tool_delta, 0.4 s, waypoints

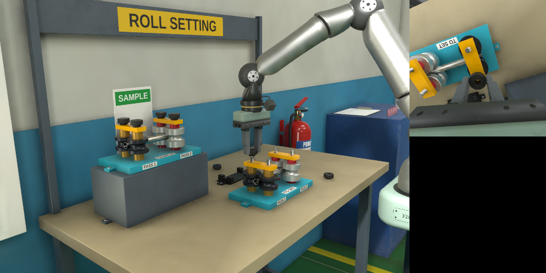R 137 270 1089, 0 100 -1, -83 0 -56, 33. Base. Camera 1272, -1 20 98, 100 3 0

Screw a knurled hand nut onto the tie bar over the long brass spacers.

R500500508500500500467 B500500500
